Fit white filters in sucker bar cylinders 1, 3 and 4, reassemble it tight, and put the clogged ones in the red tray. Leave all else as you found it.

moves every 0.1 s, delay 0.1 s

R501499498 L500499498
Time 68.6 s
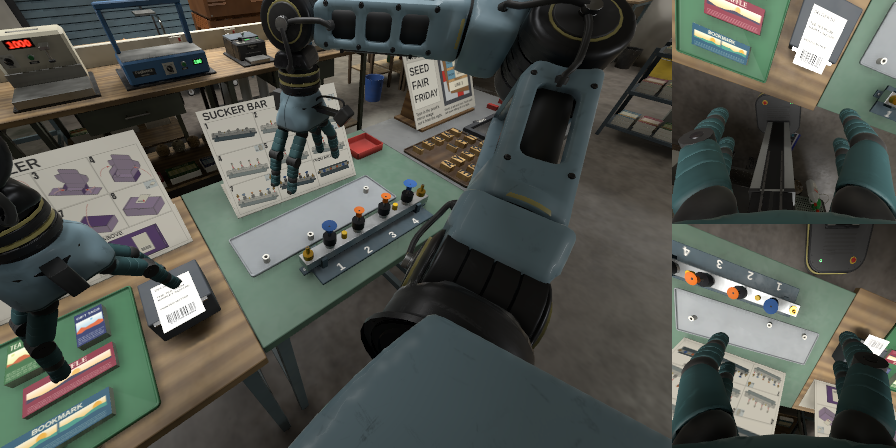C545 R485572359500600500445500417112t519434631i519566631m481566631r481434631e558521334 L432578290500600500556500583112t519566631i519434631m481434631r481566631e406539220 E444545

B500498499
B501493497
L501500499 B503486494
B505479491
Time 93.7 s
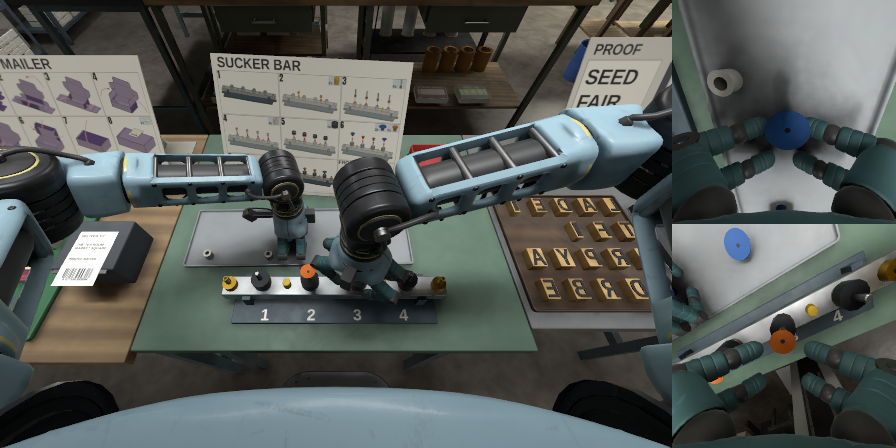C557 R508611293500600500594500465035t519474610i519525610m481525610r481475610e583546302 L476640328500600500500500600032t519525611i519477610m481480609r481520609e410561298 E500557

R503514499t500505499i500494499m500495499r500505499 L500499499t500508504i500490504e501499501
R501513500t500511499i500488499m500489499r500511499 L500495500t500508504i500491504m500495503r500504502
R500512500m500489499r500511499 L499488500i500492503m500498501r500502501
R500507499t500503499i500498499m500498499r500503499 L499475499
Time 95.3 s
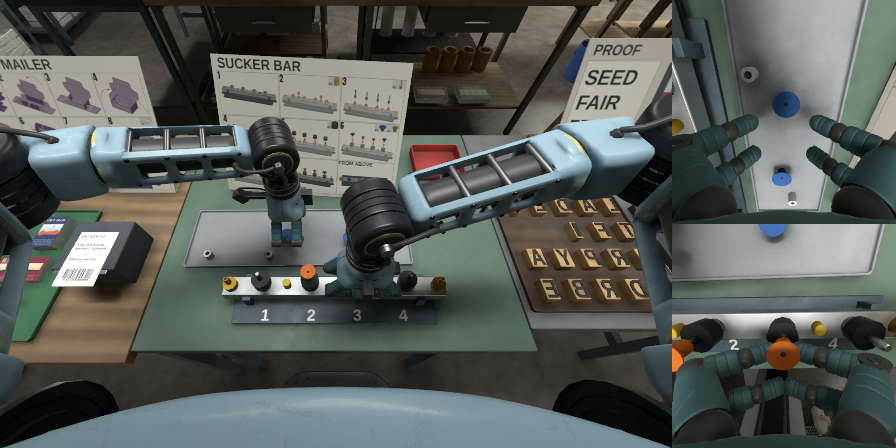C557 R509618293500600500600500500009t519487608i519512608m481506604r481494604e584547301 L476625328500600500500500600046t519531615i519469615m481469615r481531615e408554297 E500557

R500485499
R501477499
R502475500
R507480503t500505496m500499499r500502499
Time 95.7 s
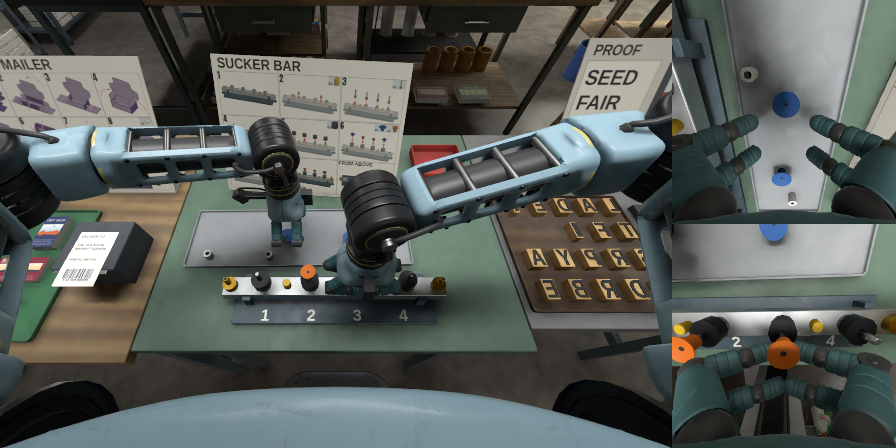C557 R510613293500600500600500500009t519487608i519512608m481506605r481494605e585545301 L476625328500600500500500600046t519531615i519469615m481469615r481531615e408554297 E500557

R513488506t500505497i500492495r500501500
R527495513m500499500
R540498520
R552500527
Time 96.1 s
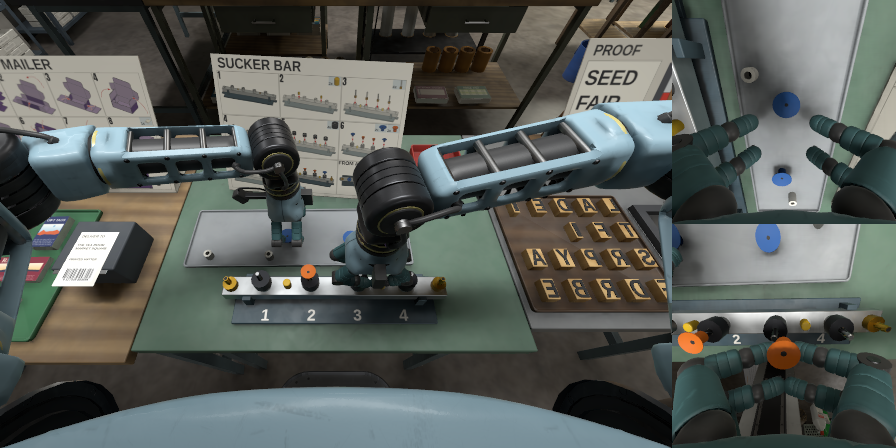C557 R514609295500600500600500500009t519487608i519513608m481507605r481494605e589543299 L476625328500600500500500600046t519531615i519469615m481469615r481531615e408554297 E500557

R560500531
R564500532
R565501533
R561506531
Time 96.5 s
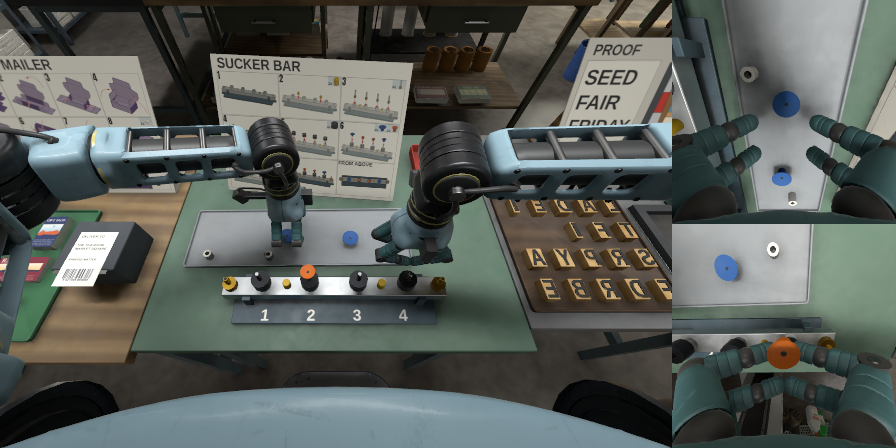C557 R532609305499600500600501500009t519487608i519513608m481507605r481493605e606545287 L476625328500600500500500600046t519531615i519469615m481469615r481531615e407554297 E500557

R555513529
R544526523t500504497
R532538516
R519548509
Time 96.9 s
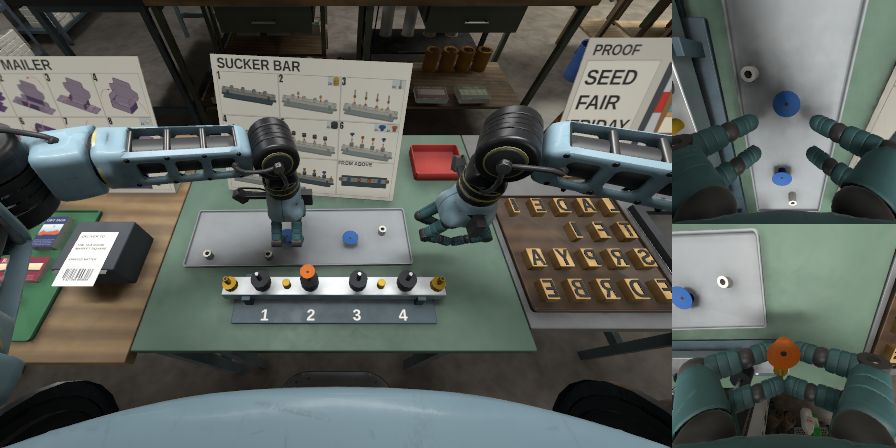C557 R552614316499600499600501500009t519487608i519512608m481507606r481493605e616549274 L476625328500600500500500600046t519531615i519469615m481469615r481531615e407554298 E500557

R509552504e497512505
R503550501e494514508
R500545499e493513509
R499537498
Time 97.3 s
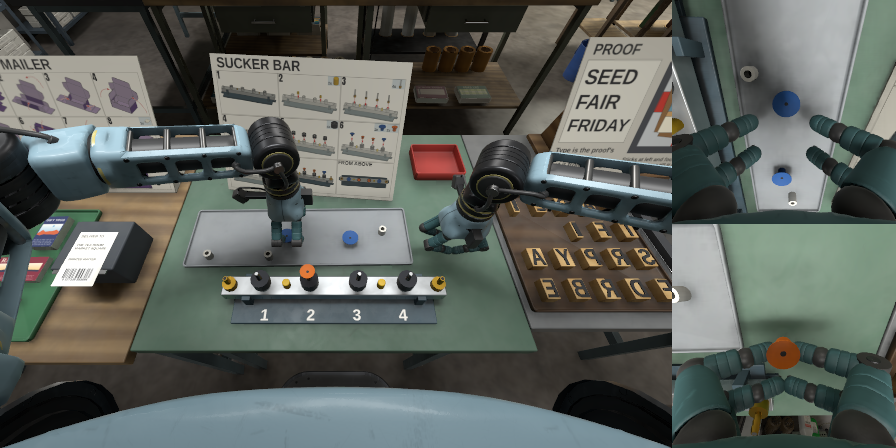C557 R556631318500600499600500500009t519487608i519512608m481507606r481493605e615553276 L476625328500600500500500600046t519531615i519469615m481469615r481531615e407554297 E500557

R499530498
R499521498 L500500499
R499514499
hold
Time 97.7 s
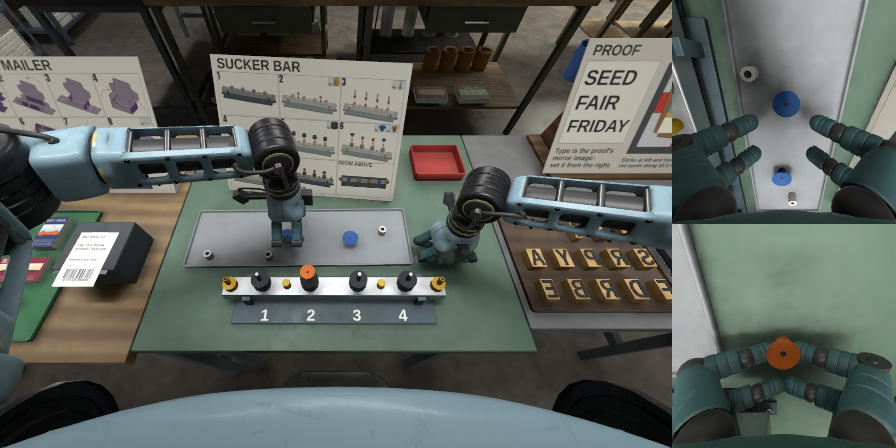C557 R556640318500600499600500500009t519487608i519512608m481507606r481493605e614556277 L476626328500600500500500600046t519531615i519469615m481469615r481531615e407554298 E500557

hold
hold
Rt500505497i500492494m500498498r500502498
hold
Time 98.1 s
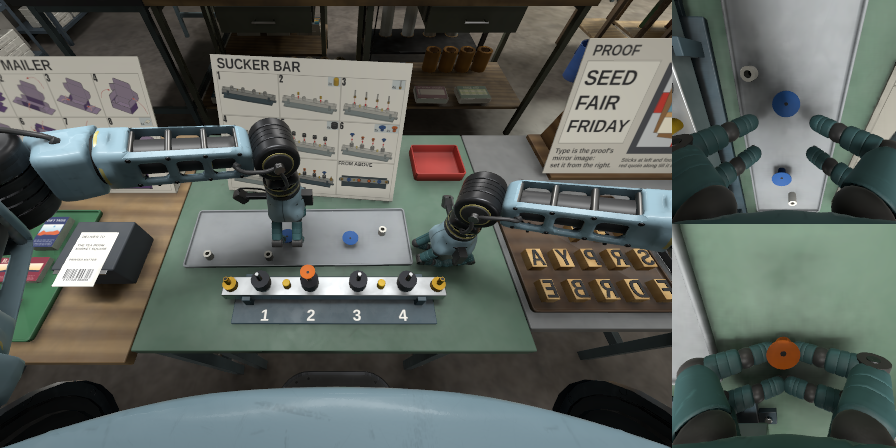C557 R555642318500600500600500500009t519487608i519512608m481507605r481493605e613557278 L476626328500600500500500600046t519531615i519469615m481469615r481531615e407555298 E500557

hold
Lt500502502i500498502m500498502r500502502
Lt500510509i500490509m500490509r500510509
Lt500522515i500478515m500478515r500522515
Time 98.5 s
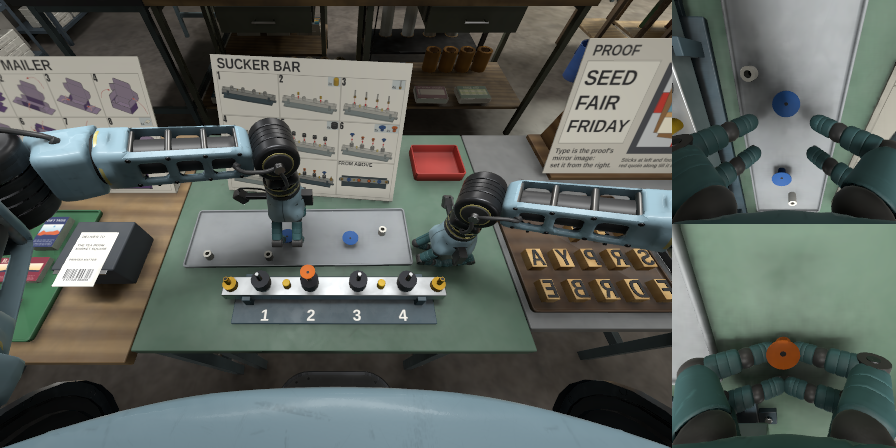C557 R555642318500600500600500500009t519487608i519512608m481506605r481494605e613557278 L476626328500600500500500600048t519532616i519468616m481468616r481532616e407555298 E500557

Lt500529514i500470514m500470514r500530514
Lt500524507i500474508m500474508r500526508
Lt500513502
Lt500505500
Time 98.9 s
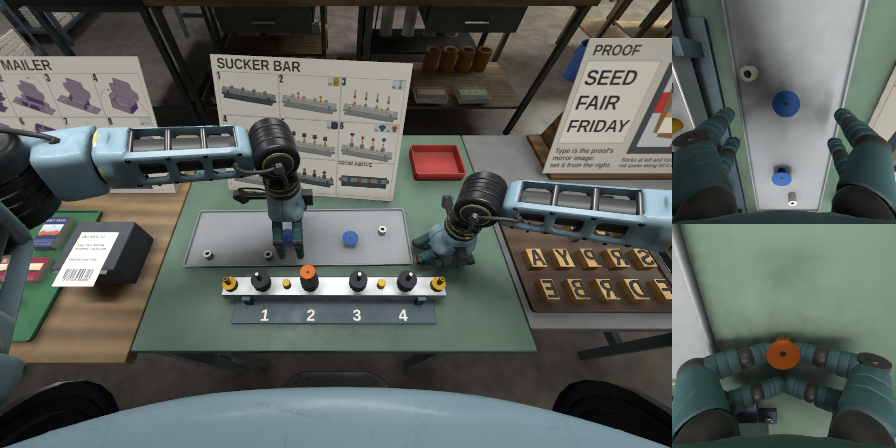C557 R555642318500600500600500500009t519487608i519512608m481506605r481494605e613557278 L476626328500600500500500600112t519564631i519436631m481436631r481564631e407555298 E500557

Lt500502500
hold
Rt500503498i500496497m500499499r500501499 L499496499500504500500t500488500i500513500m500513500r500487500
R500499499t500501500i500500501m500500501r500500501 L499490498500509500500
Rt500498500i500502500m500502500r500498500 L499478497500521500500t500489500i500512500m500512500r500488500
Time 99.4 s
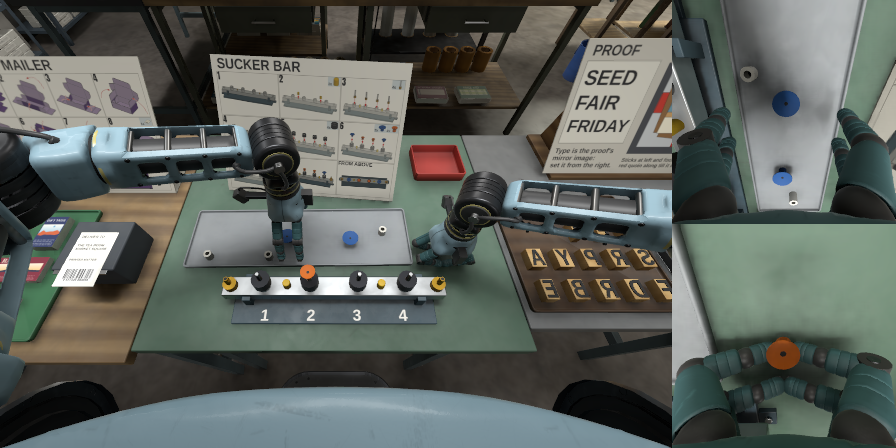C557 R555642318500600500600500500010t519487608i519513608m481507605r481494605e613557278 L476625328500600500502500600104t519560632i519439631m481439632r481561631e407554298 E500557

R500498499t500495500i500504500m500504500r500496500 L498463495500534500500t500489500i500511500m500511500r500489500
Rt500489500i500510499m500513501r500487501 L497455493500546500500t500489500i500512500m500512500r500488500
Rt500487502i500513501m500515503r500485503 L496456491500553500500t500489500i500512500m500511500r500488500
R499497499t500493501i500509501m500514504r500486504 L496465490500556500500t500489500i500511500m500511500r500489500
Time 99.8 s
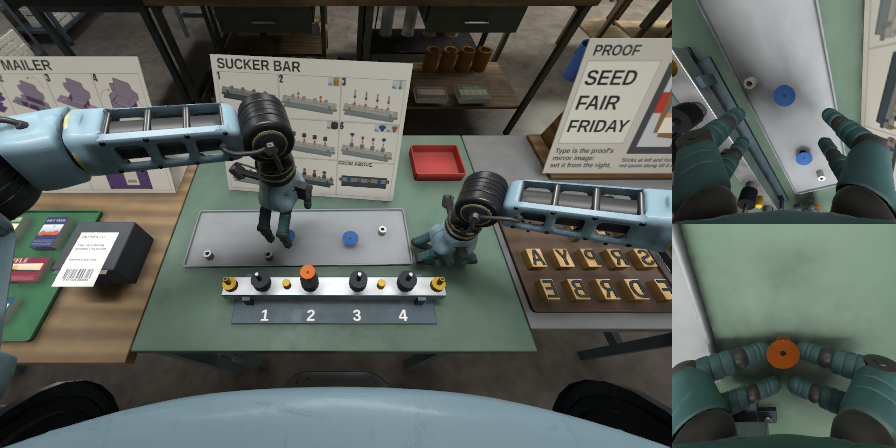C557 R556642318500600500600500500024t519479609i519519609m481514606r481487606e613557277 L476613327500600500541499591076t519546631i519454631m481453631r481546631e406550297 E500557

R499493499 L495478488499558500500t500489500i500511500m500511500r500489500
R499483499 L494490486499558501500t500489500i500512500m500511500r500488500
R500472499 L493496484500558501500t500488500i500512500m500512500r500488500e493496495
R500461499 L493498482500558500500t500488500i500512500m500512500r500488500
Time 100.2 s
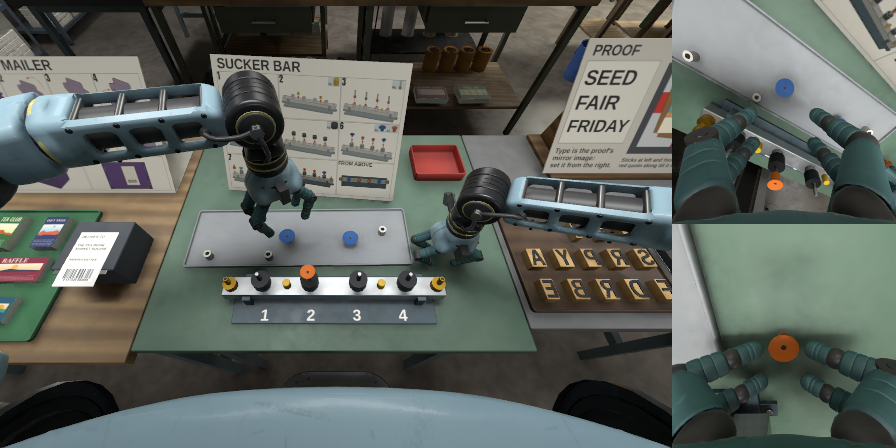C557 R555639318500600500600500500034t519475610i519525609m481524609r481476609e614556277 L474606323500600500589500546050t519533631i519466631m481466631r481534631e403547295 E500557

R500453499m500501500r500499500 L492499480500558500500t500494500i500505500m500511500r500495500
R500451499 L492500478499558500500t500495500i500506500m500506500r500494500
R499452500 L491500478499558500500t500497499i500504499m500503499r500496499
R499459500 L491500478499558500500t500492498i500511497m500508497r500489497
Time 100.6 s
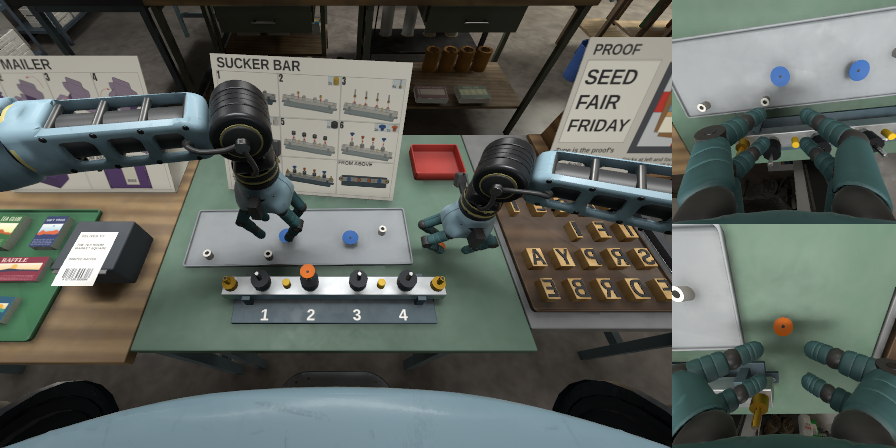C557 R556623318500600501600500500034t519475610i519525610m481525609r481475609e616551274 L472606316500600500598500480033t519523631i519475631m481476631r481525631e399546293 E500557

R499470499e500487499 L491500478500558500500t500499500i500502500m500501500r500498500
R499481499 L492500478500558500500
L492500478500558500500m500498501
L492499479499558501500e490497492
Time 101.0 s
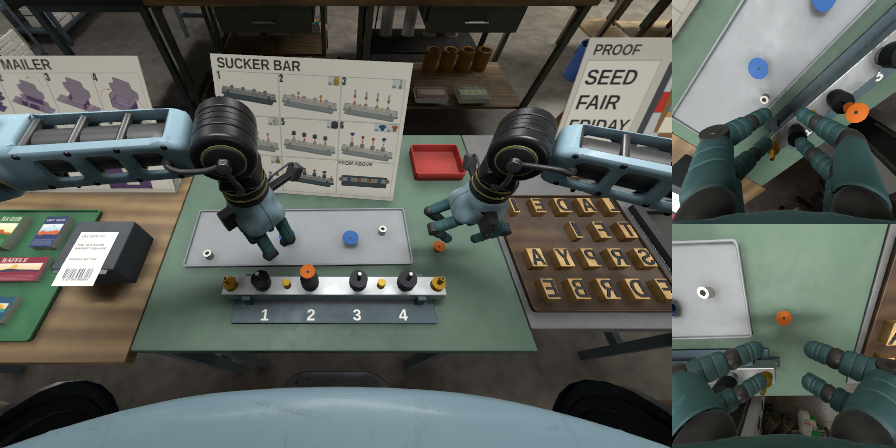C557 R556613318500600500600500500034t519475610i519525610m481525609r481475609e617547273 L468606308500600500557500418027t519521631i519478631m481478631r481522631e394547289 E500557

L492499480499559501500
L493499481499558500500
L493500483500558500500
L494500485500558500500
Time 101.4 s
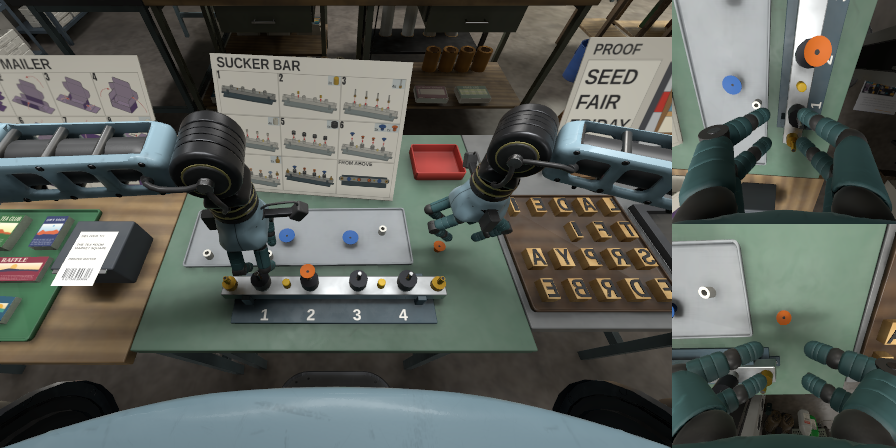C557 R556613318500600500600500500034t519475610i519525610m481525609r481475609e617547273 L466605303500600500501500400028t519522631i519478631m481478631r481522631e392546287 E500557

L494500486500558500500
L496501488499558501500e497499497
L496503490499557501500e497499497
L497510493500551501500e497502498
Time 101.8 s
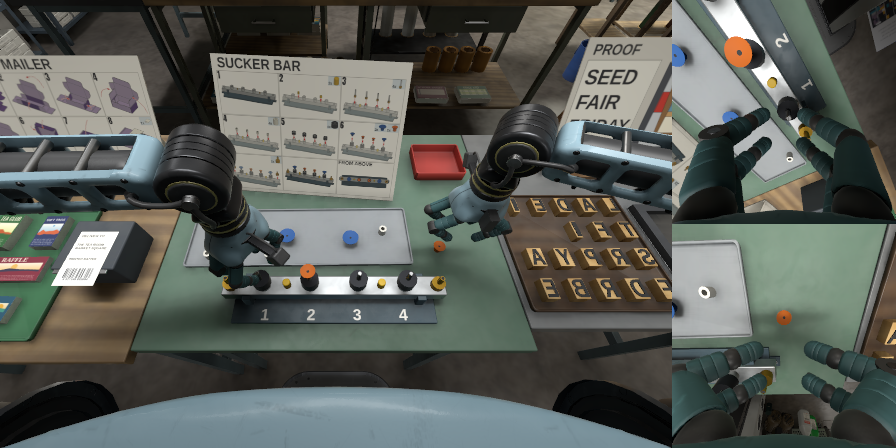C557 R556613318500600500600500500034t519475610i519525610m481525609r481475609e617547273 L465606298500600500431500427028t519522631i519478631m481478631r481522631e390547284 E500557

L498521495500541500500e499508499
L499529496500528500500
L499531497500515500500
L499527498
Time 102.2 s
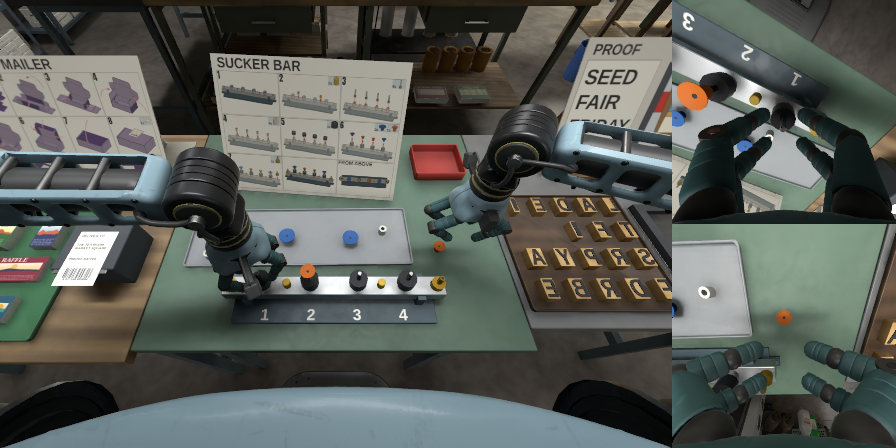C557 R556613318500600500600500500034t519475610i519525610m481525609r481475609e617547273 L464613297500600500410500457028t519522631i519478631m481478631r481522631e389548284 E500557

L500520499500502500500
L500512499
L500505499
hold
